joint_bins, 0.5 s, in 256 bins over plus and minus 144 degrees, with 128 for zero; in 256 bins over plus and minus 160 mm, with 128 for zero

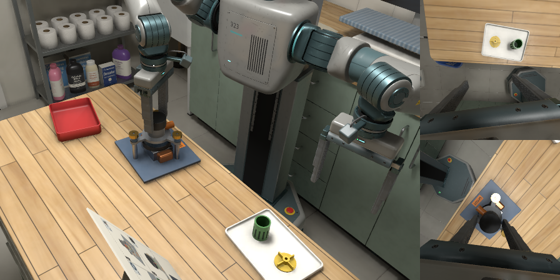R joints 133 8 -128 101 -48 60 139, 546 -7 121, -1 0 -100, 95 30 -1, 72. L joints 111 74 -88 102 100 -110 29, 500 519 167, 0 -1 -100, 0 -100 1, 128. Torso joints 619. Camera 1188 658 777, -63 -47 -62, -63 78 5

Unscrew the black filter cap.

127 129 130 128 126 130 119 93 128 128 128 128 128 128 128 255 128
